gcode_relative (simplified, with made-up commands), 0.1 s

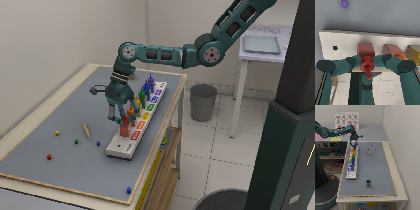R 230 475 115, 5 -12 -99, 42 -90 13, 22, tips 0 -20 152, 16 9 151, -17 10 151. Base. Camera -580 732 706, 76 -36 -54, -43 -90 -1

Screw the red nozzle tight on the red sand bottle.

G91 G1 X0.0 Y0.0 Z0.0 A0.0 B0.0 C-9.0 S7.1
M100 (index) 0.0 0.0 1.0
M100 (middle) 0.0 1.0 0.1
